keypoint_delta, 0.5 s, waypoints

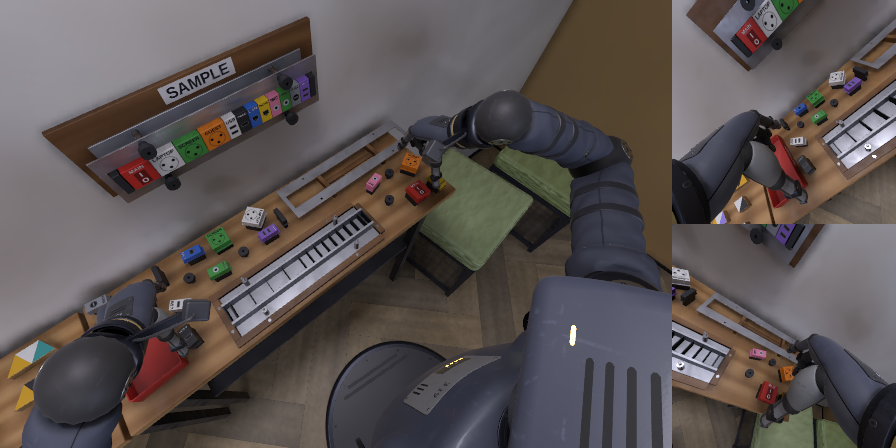R 163 513 425, 0 100 0, -52 0 85, 72, tips 15 -12 123, 15 106 124, 6 44 74, -10 40 66, -21 39 60. L -277 513 112, 0 100 0, 52 0 -85, 72, tips 15 12 123, 15 -106 124, 6 -43 74, -10 -40 66, -21 -39 60. Base. Camera 711, -1 88 48, 100 2 0

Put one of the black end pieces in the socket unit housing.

R502499500497500504503500497t500500500i500500500m500500500r500500500l500500500 L502500502497499502503499496t500500500i500500500m500500500r500500500l500500500 B503500513
